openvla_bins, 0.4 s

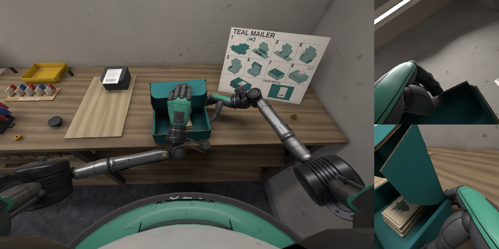R 74 -52 678, -67 66 33, -47 -73 50, 96, tips 15 -10 123, 21 106 124, 4 106 125, -13 107 122, -28 104 102. L 5 -123 542, 16 -77 61, 0 62 78, 0, tips 14 -41 123, 20 -55 125, 4 -58 127, -12 -57 122, -28 -53 110. Base. Head -1 55. Camera 1438, 0 -57 -82

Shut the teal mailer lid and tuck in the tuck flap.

128 128 128 128 128 128 255 128 128 128 128 128 128 128 128 128 128 128 128 128 128 128 128 128 128 128 128 128 7 125 148 136 128 115 133 127 115 132 127 123 129 127 123 129 128 128 128 128 128
